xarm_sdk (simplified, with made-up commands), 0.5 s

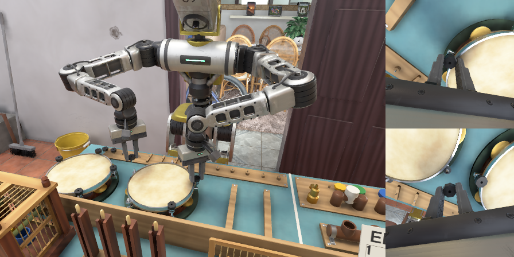R 387 -158 913, -1 0 -100, 65 -76 0, 22. L 402 78 880, 0 0 -100, 59 -81 0, 22. Base. Camera 998 214 1398, -85 -21 -48, -25 97 0
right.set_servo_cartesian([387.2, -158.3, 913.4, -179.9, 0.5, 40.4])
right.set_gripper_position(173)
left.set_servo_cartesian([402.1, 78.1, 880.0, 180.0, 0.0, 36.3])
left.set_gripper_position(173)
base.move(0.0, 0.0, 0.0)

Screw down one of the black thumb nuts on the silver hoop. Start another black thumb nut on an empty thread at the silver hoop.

right.set_servo_cartesian([402.6, -144.4, 914.0, -180.0, -0.2, 51.8])
right.set_gripper_position(3)
left.set_servo_cartesian([402.2, 78.1, 880.1, 180.0, 0.0, -29.5])
left.set_gripper_position(1)
base.move(-0.1, 0.0, 0.0)
